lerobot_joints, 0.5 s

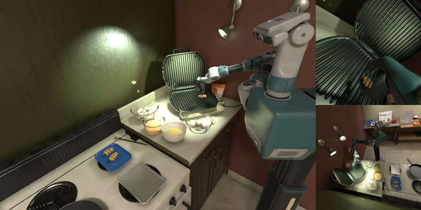R joints 71 132 -89 119 49 -51 74, 221 -638 150, 5 -13 -99, 43 -89 14, 40, tips 15 19 124, 24 74 126, 6 75 125, -10 40 66, -22 40 59. Torso joints 768. Base. Camera 394 557 714, 11 -87 -49, -99 -9 -7
{"j1.pos": 70.8, "j2.pos": 131.6, "j3.pos": -89.0, "j4.pos": 119.1, "j5.pos": 48.8, "j6.pos": -50.9, "j7.pos": 74.2, "grip.pos": 42, "thumb_x.pos": 14.8, "thumb_y.pos": 19.2, "thumb_z.pos": 124.4, "index_x.pos": 23.9, "index_y.pos": 74.1, "index_z.pos": 125.8, "middle_x.pos": 6.3, "middle_y.pos": 74.6, "middle_z.pos": 125.4, "ring_x.pos": -10.0, "ring_y.pos": 40.1, "ring_z.pos": 66.0, "little_x.pos": -21.7, "little_y.pos": 39.6, "little_z.pos": 59.2, "t1.pos": 767.9, "forward.pos": 0.0, "left.pos": 0.0, "turn_left.pos": 0.0}

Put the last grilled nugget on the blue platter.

{"j1.pos": 73.1, "j2.pos": 133.7, "j3.pos": -93.3, "j4.pos": 113.9, "j5.pos": 46.5, "j6.pos": -50.0, "j7.pos": 76.4, "grip.pos": 42, "thumb_x.pos": 14.6, "thumb_y.pos": 18.9, "thumb_z.pos": 124.5, "index_x.pos": 23.9, "index_y.pos": 74.0, "index_z.pos": 125.8, "middle_x.pos": 6.3, "middle_y.pos": 75.0, "middle_z.pos": 125.3, "ring_x.pos": -10.0, "ring_y.pos": 40.0, "ring_z.pos": 66.0, "little_x.pos": -21.5, "little_y.pos": 39.6, "little_z.pos": 59.3, "t1.pos": 767.6, "forward.pos": 0.0, "left.pos": -0.1, "turn_left.pos": 0.0}
